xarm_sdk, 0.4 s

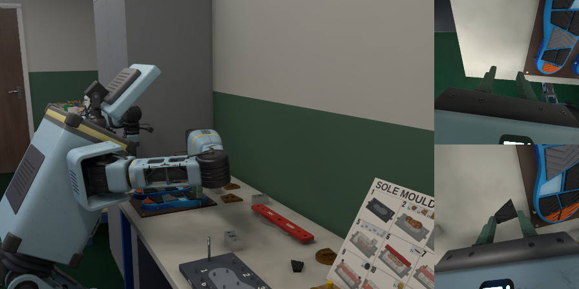R 433 -186 80, -1 0 -100, 24 97 -1, 46. L 362 251 124, 0 0 -100, -28 -96 0, 44. Base. Camera -315 -1472 584, 53 82 -21, 84 -55 -1
right.set_servo_cartesian([432.8, -186.0, 80.4, -179.7, -0.4, 166.0])
right.set_gripper_position(357)
left.set_servo_cartesian([362.0, 250.5, 124.0, 179.8, -0.2, -16.3])
left.set_gripper_position(337)
base.move(0.0, 0.0, 0.0)

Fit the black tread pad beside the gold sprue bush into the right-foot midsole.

right.set_servo_cartesian([438.1, -84.3, 69.1, -179.9, -0.5, 155.5])
right.set_gripper_position(321)
left.set_servo_cartesian([362.0, 250.1, 124.2, 179.8, -0.3, -16.3])
base.move(-0.1, 0.0, 0.0)
